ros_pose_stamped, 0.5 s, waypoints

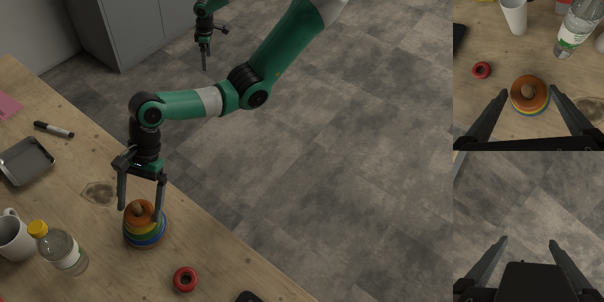R 375 -235 768, 0 0 -100, 0 -100 0, 80. L 375 572 997, 9 52 -85, 98 -18 0, 80. Base. Camera 125 891 1719, 9 -58 -81, -99 -15 0
right_pose: {position: {x: 0.3745, y: -0.2348, z: 0.7682}, orientation: {x: 1.000, y: 0.000, z: 0.000, w: 0.000}}
right_gripper: {position: 0.0800}
left_pose: {position: {x: 0.3746, y: 0.5715, z: 0.9968}, orientation: {x: -0.738, y: -0.617, z: -0.209, w: 0.175}}
left_gripper: {position: 0.0800}
base: {forward: 0.0000, left: 0.0000, turn_left: 0.000}

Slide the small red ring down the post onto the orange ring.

right_pose: {position: {x: 0.3746, y: -0.2348, z: 0.7683}, orientation: {x: 1.000, y: 0.000, z: 0.000, w: 0.000}}
left_pose: {position: {x: 0.3526, y: 0.5917, z: 1.0639}, orientation: {x: -0.725, y: -0.631, z: -0.209, w: 0.181}}
base: {forward: 0.0001, left: -0.0001, turn_left: 0.000}
